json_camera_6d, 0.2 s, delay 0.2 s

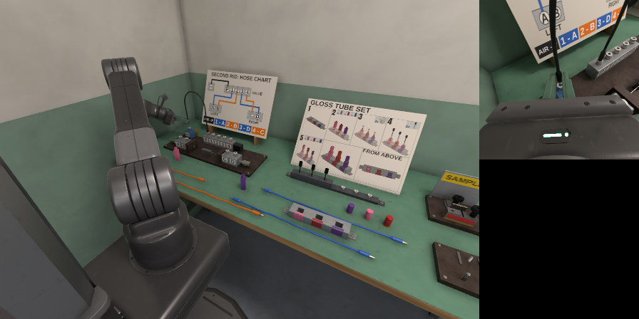R -287 -208 1160, 79 16 60, 46 48 -74, 10. Base. Camera 562, -2 -84 -54
{"arm": {"position": [-0.287, -0.208, 1.160], "rotation": [0.408, -0.862, -0.300, 0.464, 0.479, -0.745], "gripper": 0.010}, "base": [0.000, 0.000, 0.000]}

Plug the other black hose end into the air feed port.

{"arm": {"position": [-0.286, -0.204, 1.163], "rotation": [0.409, -0.862, -0.298, 0.465, 0.478, -0.745], "gripper": 0.000}, "base": [0.000, 0.000, 0.000]}
